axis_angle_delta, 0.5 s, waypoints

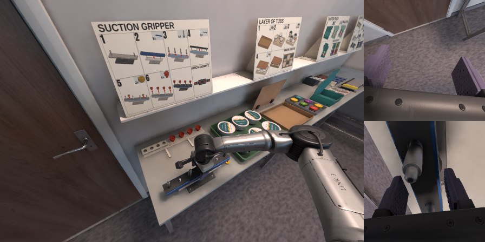R 454 -222 88, 1 0 -100, 100 8 1, 56. L 294 457 370, 62 -4 -79, -34 -91 -22, 94. Base. Head -24 42. Camera 237 -34 636, 68 -30 -67, -41 -91 0

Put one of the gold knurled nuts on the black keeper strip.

right position: 0.1 -0.2 5.8; rotation: 0.40 0.10 0.91 0.8
left position: 0.0 0.0 0.0
base: 0.0 0.0 0.0
head: 0.1 0.0
